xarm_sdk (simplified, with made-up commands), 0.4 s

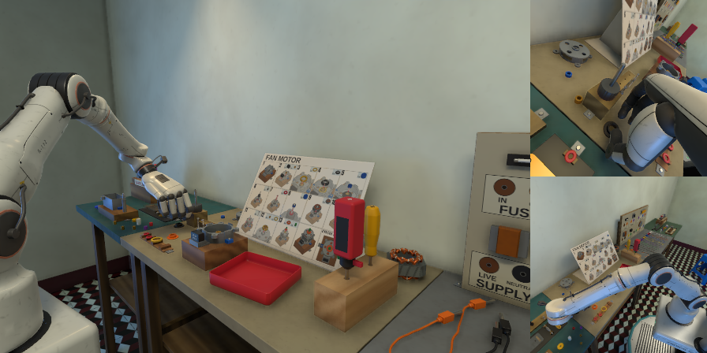R 654 244 21, 14 -3 -99, 5 -100 4, 12, tips 25 43 155, 25 91 157, 9 62 105, -14 57 94, -30 55 84. Base. Camera -56 -627 366, 81 56 -17, 57 -82 -1
arm.set_servo_cartesian([653.6, 243.8, 21.1, 177.7, -7.7, 3.0])
arm.set_gripper_position(72)
arm.move_thumb(24.6, 43.2, 154.7)
arm.move_index(24.6, 90.6, 156.7)
arm.move_middle(8.6, 61.5, 105.4)
arm.move_ring(-14.1, 57.0, 94.2)
arm.move_little(-30.5, 55.5, 84.4)
base.move(0.0, 0.0, 0.0)

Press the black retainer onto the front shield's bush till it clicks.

arm.set_servo_cartesian([654.2, 244.0, 5.3, 178.0, -7.9, 3.0])
arm.set_gripper_position(70)
arm.move_thumb(24.7, 43.1, 154.7)
arm.move_index(24.8, 89.9, 156.2)
arm.move_middle(8.5, 61.8, 105.8)
arm.move_ring(-14.2, 57.0, 94.4)
arm.move_little(-30.2, 55.5, 84.3)
base.move(0.0, 0.2, 0.0)
